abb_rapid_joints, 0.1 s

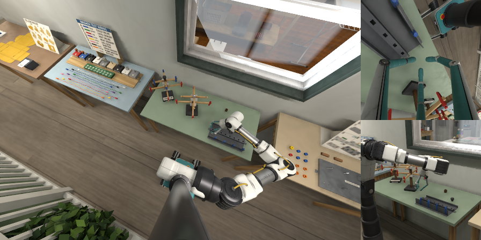R joints 66 52 -83 118 85 -72 -54, 460 -120 132, -13 32 -94, -42 84 34, 32, tips 0 -23 199, 19 11 200, -20 11 200. Torso joints 423. Base. Camera 37 14 1179, 35 15 -92, 39 -92 -1
MoveAbsJ [65.6,52.5,-83.1,118.0,85.3,-72.4,-54.0], vmax, fine, tool0;
g_MoveTo 31.9;
Set_thumb [0.0,-22.5,199.3];
Set_index [18.9,11.2,199.5];
Set_middle [-19.6,11.2,199.6];
Set_torso [422.6];
Set_base [0.0,0.0,0.0];

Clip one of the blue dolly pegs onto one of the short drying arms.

MoveAbsJ [64.9,53.6,-90.6,127.3,66.7,-80.0,-43.3], vmax, fine, tool0;
g_MoveTo 31.7;
Set_index [18.9,11.1,199.6];
Set_middle [-19.4,11.0,199.5];
Set_base [0.0,-0.1,0.0];
